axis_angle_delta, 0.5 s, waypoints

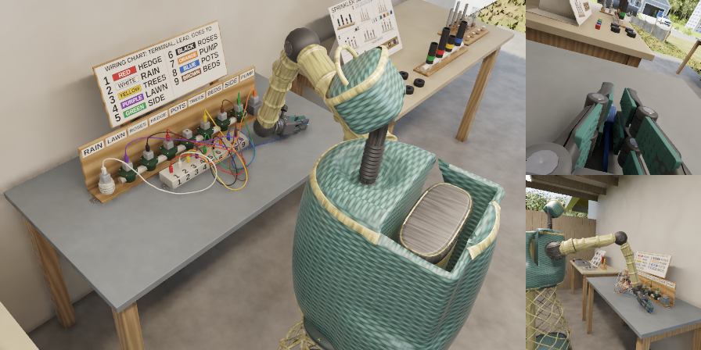R 635 -736 30, -25 -92 -31, -96 27 0, 12. Base. Camera -266 944 1355, 41 -64 -65, -82 -58 5

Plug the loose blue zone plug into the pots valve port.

position: 4.1 6.5 12.7; rotation: 0.95 -0.29 -0.09 22.4; gripper: 0.0
base: 0.0 0.0 0.0
